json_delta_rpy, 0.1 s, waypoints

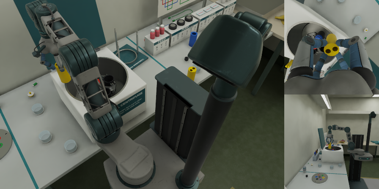R 68 -532 361, 0 0 -100, -23 -97 0, 43, tips 0 -31 156, 31 0 157, 0 31 157, -31 0 156. Base. Camera 253 292 1053, -40 -50 -77, -78 63 -1

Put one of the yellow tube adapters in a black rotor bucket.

{"arm": {"position": {"x": -42.9, "y": -2.4, "z": -7.7}, "rotation": {"roll": 0.3, "pitch": 0.3, "yaw": 13.0}, "grip": 0.18, "thumb": {"thumb_x": 0.0, "thumb_y": 12.9, "thumb_z": -5.1}, "index": {"index_x": -21.0, "index_y": 0.0, "index_z": -8.6}, "middle": {"middle_x": 0.0, "middle_y": -20.2, "middle_z": -8.5}, "ring": {"ring_x": 19.5, "ring_y": 0.0, "ring_z": -8.3}}, "base": {"forward": 0.1, "left": 0.0, "turn_left": 0.0}}
